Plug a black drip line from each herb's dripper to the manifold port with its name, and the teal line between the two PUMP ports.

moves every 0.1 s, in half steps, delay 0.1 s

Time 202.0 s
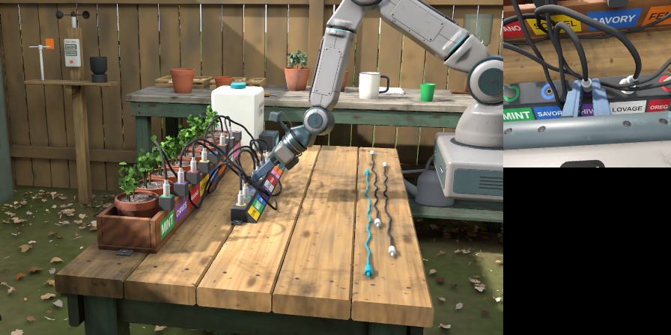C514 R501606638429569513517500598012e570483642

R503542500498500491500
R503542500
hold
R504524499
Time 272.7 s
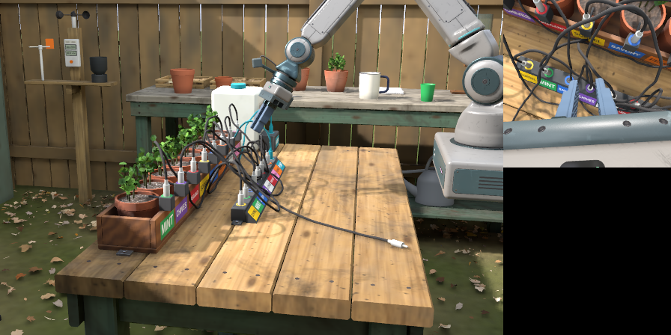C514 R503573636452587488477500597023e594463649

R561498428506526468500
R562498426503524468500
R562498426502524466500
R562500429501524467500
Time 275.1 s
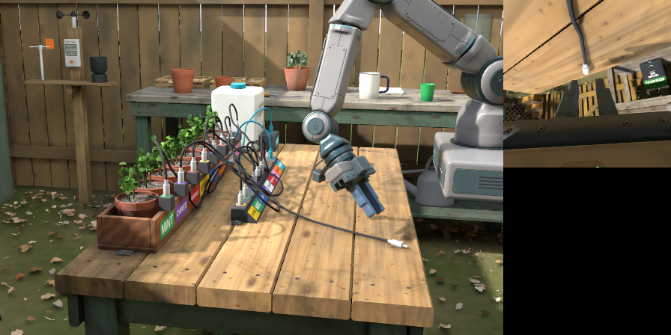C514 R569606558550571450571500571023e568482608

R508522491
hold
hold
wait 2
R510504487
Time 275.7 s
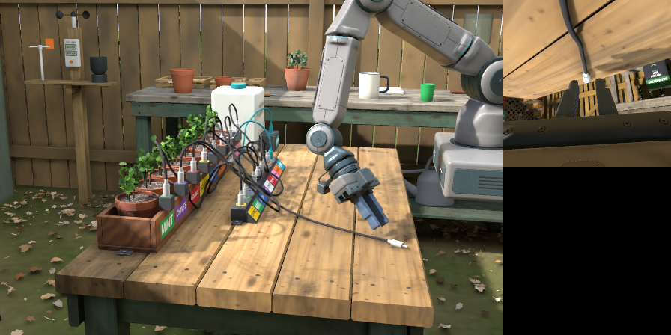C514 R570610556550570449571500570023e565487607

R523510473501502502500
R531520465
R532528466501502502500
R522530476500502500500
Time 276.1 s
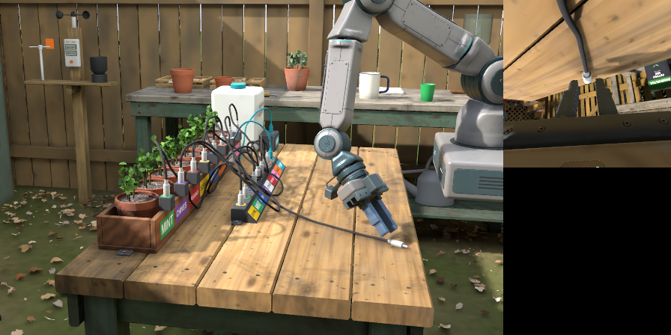C514 R576614550549571449572500569023e564489604

R513524488
R506514495
hold
R500500500
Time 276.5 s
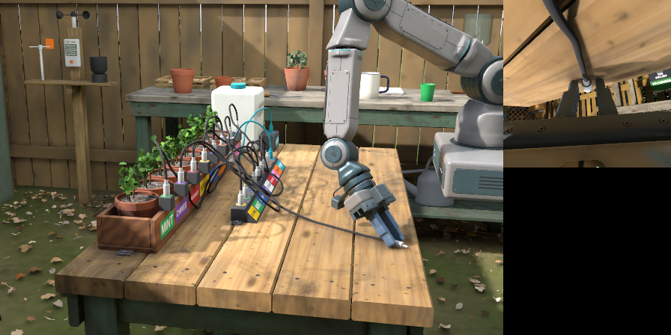C514 R578617549549571449572500569023e563492604

R500500500500500500477
hold
hold
hold
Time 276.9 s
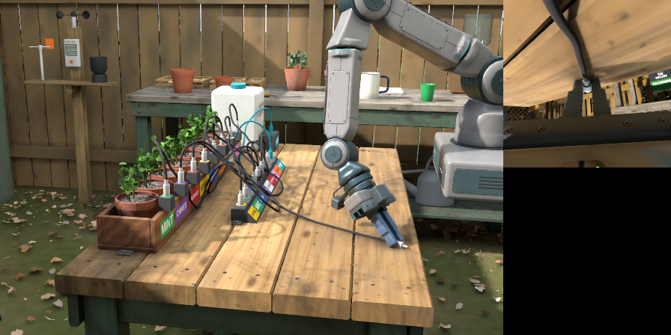C514 R577617549549571449572500569012e563493604

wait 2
R498480501
R494456505500498500500
R480430517501490502500
R469418528501480502500
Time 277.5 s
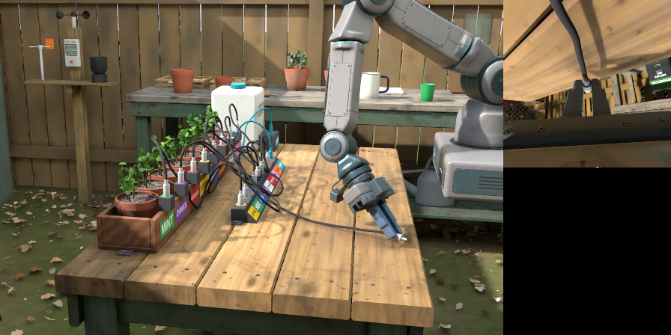C514 R577612549549571450572500570012e565489604

R451418541502470503500
R439432552505464506500
R426456565507462510500
R421480571510462513500
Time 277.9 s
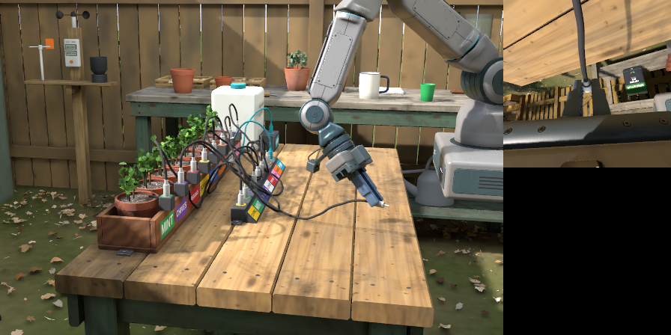C514 R564595560556575465552501585011e573477603

R419492575512466519500
R420494574512468523500
R425492573511472529500
R428494571510474530500
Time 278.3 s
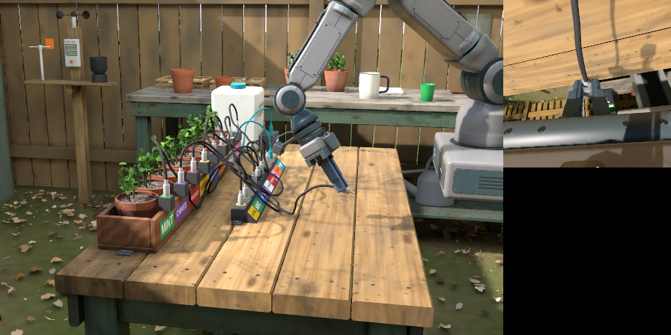C514 R549594573551584482533500594011e572478603

R433492567509478533500
R436492565511482534500
R441492561510484537500
R444492559507484537500
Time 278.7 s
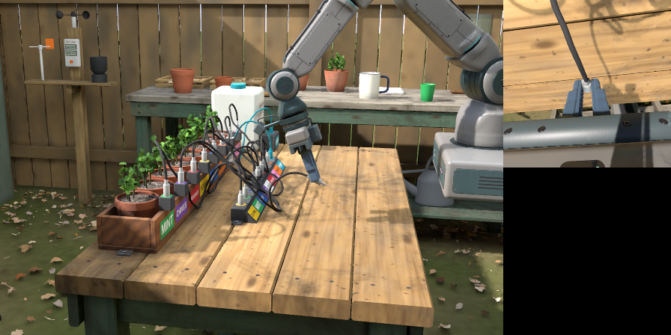C514 R534592589529596495518500598011e576473605

R447492557506486538500
R451492554505488541500
R455492551505490541500
R457490549504492539500
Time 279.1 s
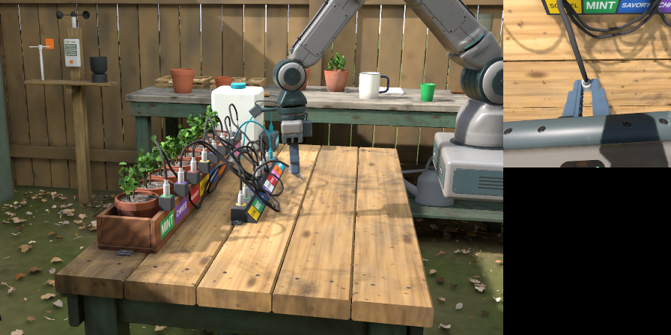C514 R524591598505600500509500600011e580469607

R457492549503494540500
R460494547503494540500
R463494545503494540500
R465494543503496540500
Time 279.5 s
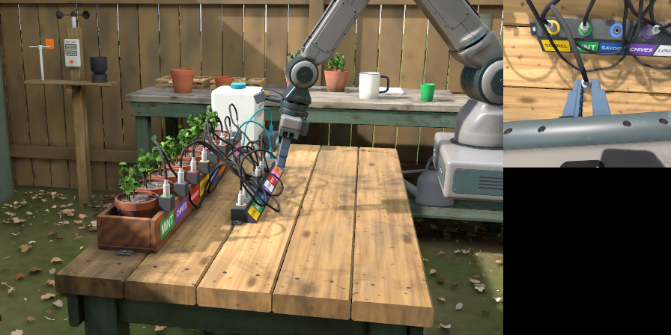C514 R516590608477597501505500600011e584464610

R466496545501496542500
R467498542501496542500
R470506540501498542500
R469516535501500542500
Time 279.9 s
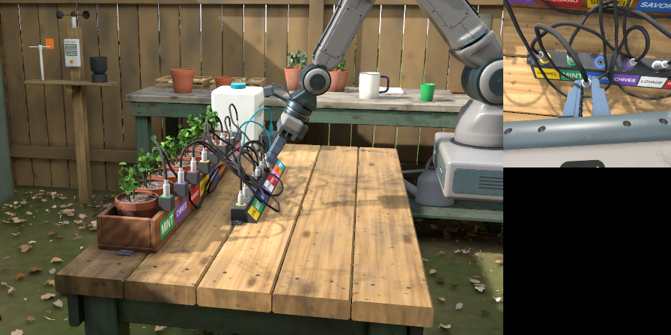C514 R509589617450586501502500600011e585463615

R463534530501500539500
R456550525501500532500e438560521
R460550517500500520500e447558519
R470536510
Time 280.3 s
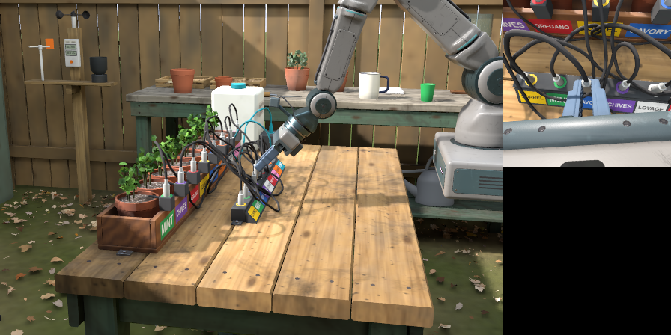C514 R500598623430571502502500600011e573475620

R484518502
hold
R498500501
hold
R500500500500498500500
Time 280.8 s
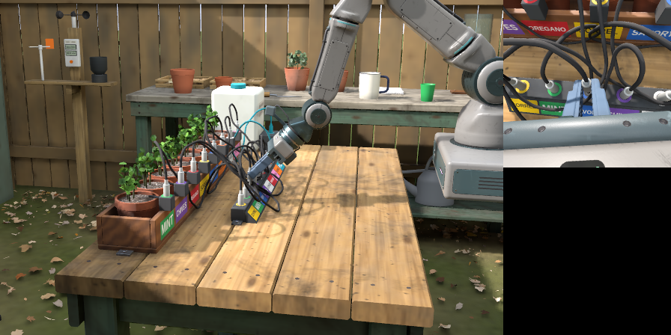C514 R498600624429570501502500600011e571477620

R500500497500494500500
R499500496500488500500
R498500494500480500500
R498502491500472500500
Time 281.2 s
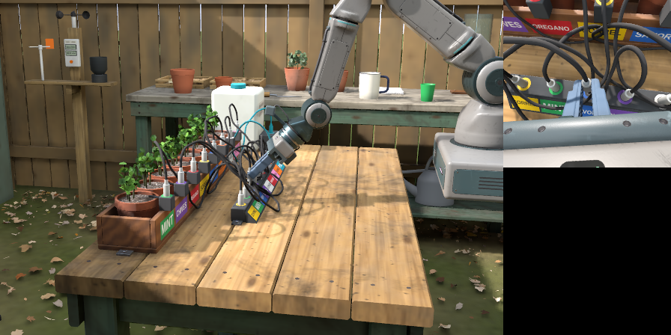C514 R498600623429570497496500600011e571477622

R498506491499466498500
R500506493499464498500
R499508498498466501500
R500508500498470501500
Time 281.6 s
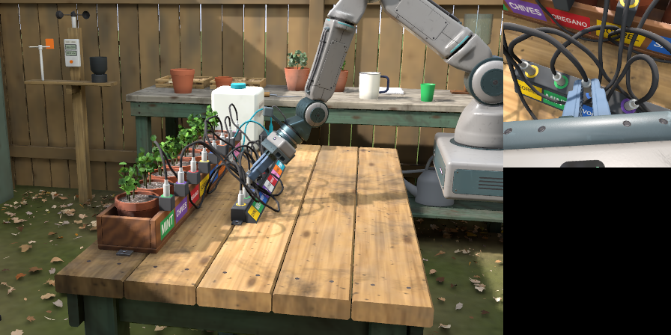C514 R497601622432571481473500596011e572479634

R500508500500476500500
R500506500500484500500
R500502500500492500500
hold
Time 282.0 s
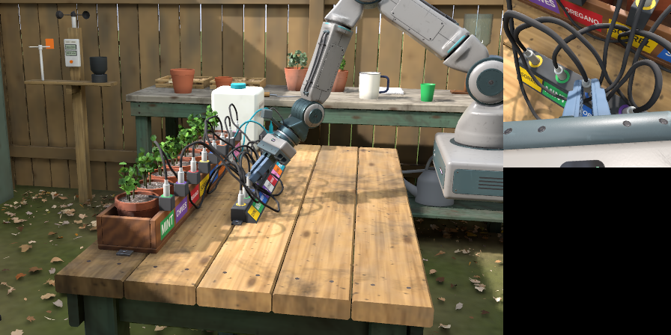C514 R497603621435570471459500591011e572482644

R500500500
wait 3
R501502502498500504500
R502504503496500505500
R503504508
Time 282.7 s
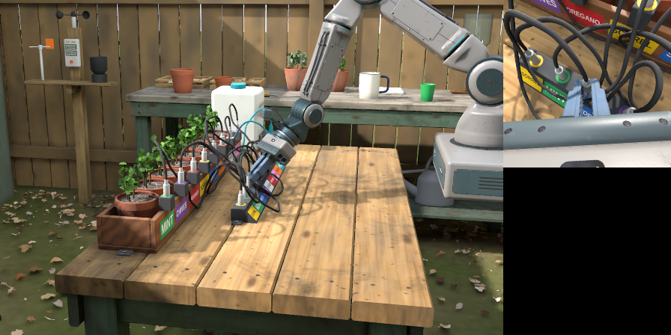C514 R497603621435570470458500591011e572482645

R502500509
R502500509
R500500507
R501500504
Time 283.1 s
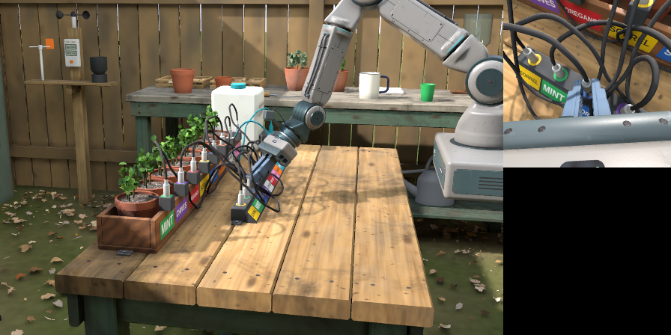C514 R498604623434568469458500591012e572483647

hold
R501504502
R501508502
R501516502
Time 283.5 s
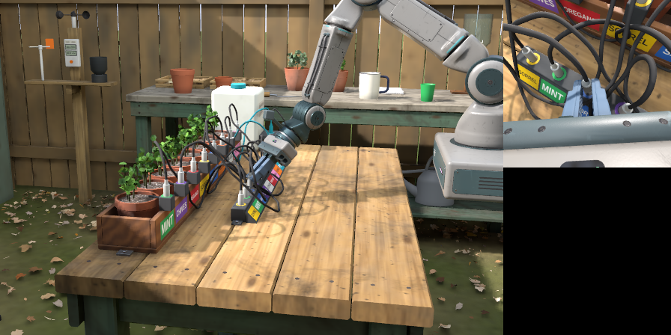C514 R498604623434568469458500591012e572483647

R500520500502500499500
R503526500
R503528500501500494500
R503536500
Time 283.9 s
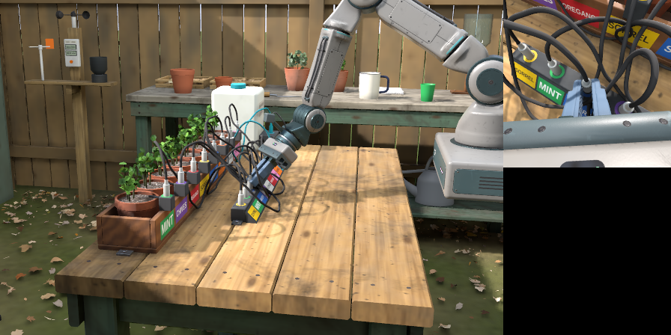C514 R498606624433567469458499591012e570486647

R503540500503500490500
R503538500
R504532499
R504524499502502493500
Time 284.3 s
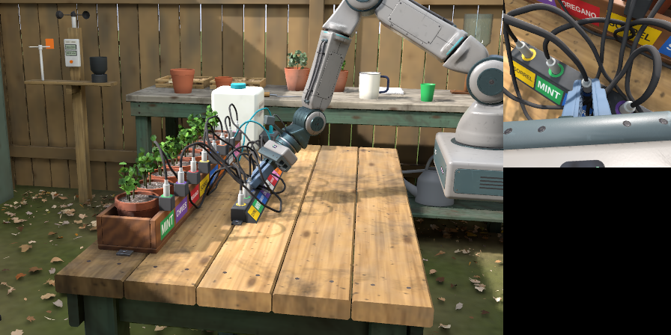C514 R498607624433568469458500591012e570487648

R503516500502500496500
R502506499502500496500
R502498499500500497500
hold
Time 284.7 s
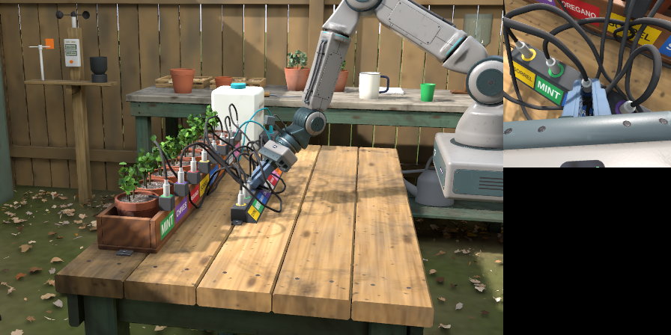C514 R498607624433568469458500591012e570486647

hold
R502498499500500500511
R502500499
hold
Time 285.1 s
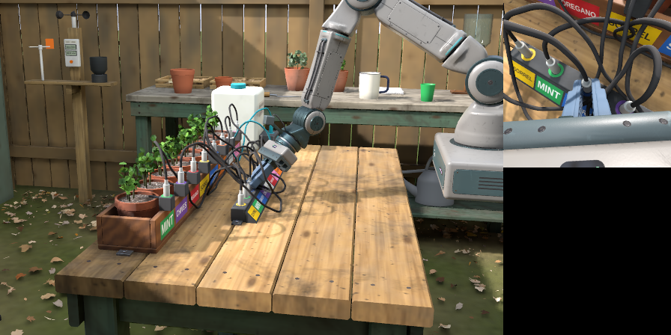C514 R498607624433568470458500591023e570486647

hold
hold
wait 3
R513488508
R531472515
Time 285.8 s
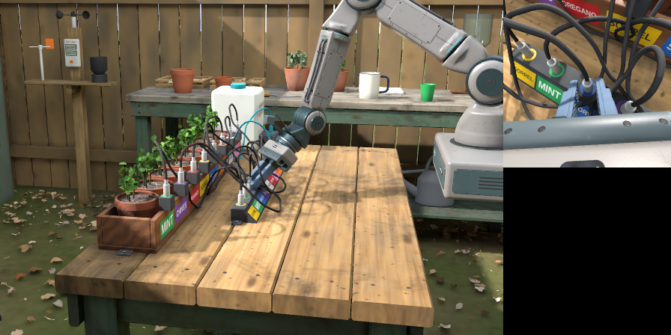C514 R498607624433568470458500591023e570486647

R552454523
R568442532500500497519
R583440538506500488500
R590444540509500478540
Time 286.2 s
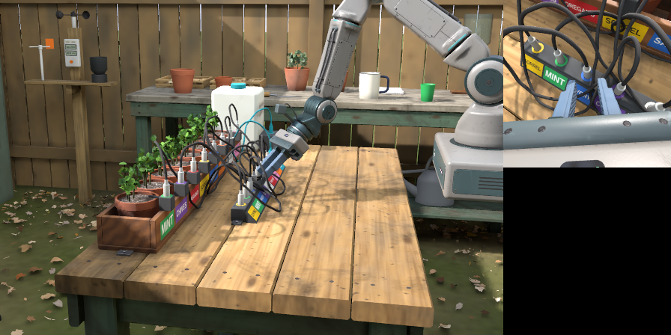C514 R510597629434569470459500591042e583473650

R577452533509500476540e579434506
R559458526508500477525
R550464520509498478500
R543464521508500481513e565470524
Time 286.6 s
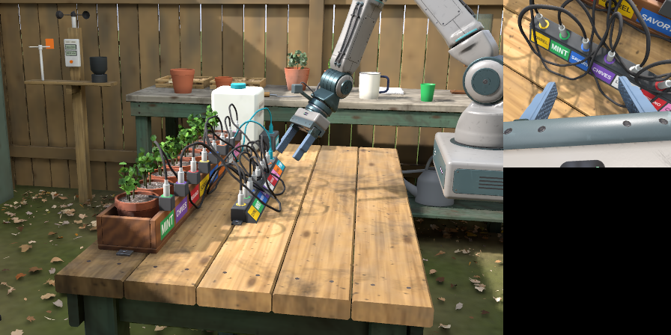C514 R524587635446581475459501591097e598461653

R530466517508500487500
R518470511506500488500
R516472505504500489500
R518470504504500489500
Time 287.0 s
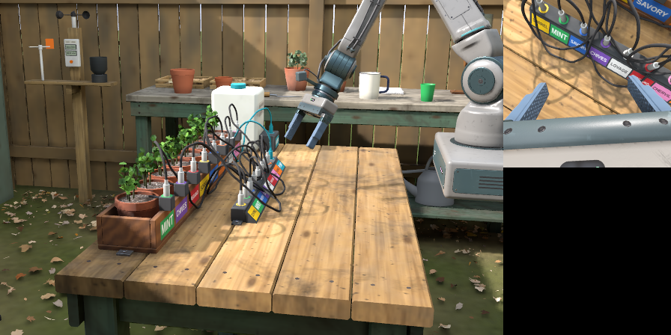C514 R530581639454586479458500591110e604457650

R519470508504500489500
R517470510504500489500
R524454509505500484500
R536430515511500477500
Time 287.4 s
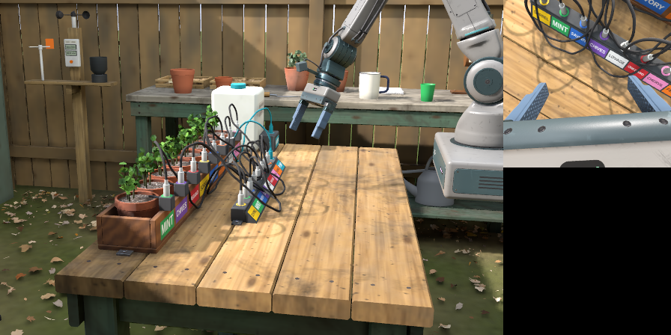C514 R534575640460590482458500591110e607451637

R539428519512500479500
R531446515506500485500
R516472511502500493500
R505490504
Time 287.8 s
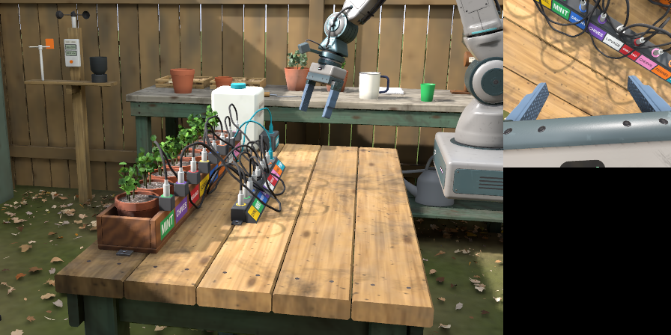C514 R541562643472595487458500591110e616446627

R502498499
hold
hold
hold
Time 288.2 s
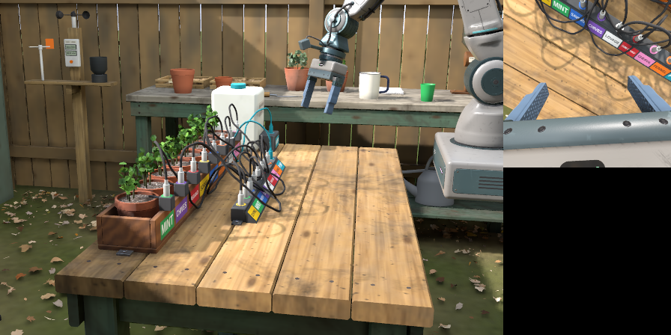C514 R541561644473595488458500591110e618446626

hold
R499502498
hold
hold
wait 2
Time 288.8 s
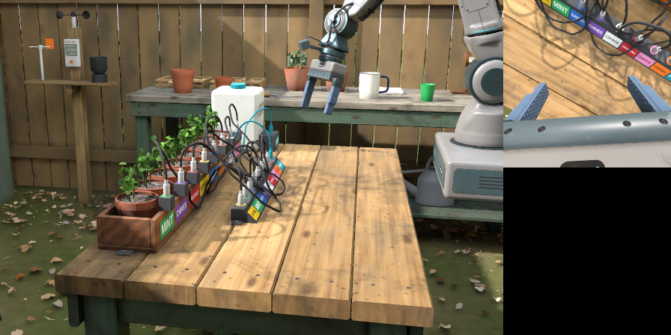C514 R541561643473595488458500591110e617446626

hold
hold
hold
hold
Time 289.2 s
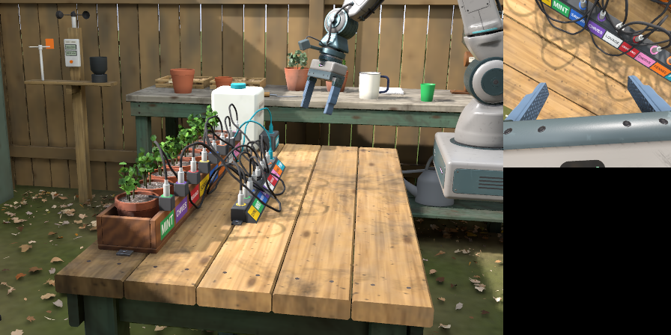C514 R541561643473595488458500591110e617446626

hold
hold
hold
hold
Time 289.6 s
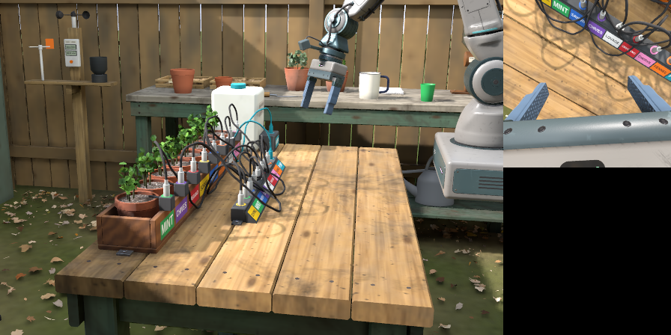C514 R541561643473595488458500591110e617446626

done
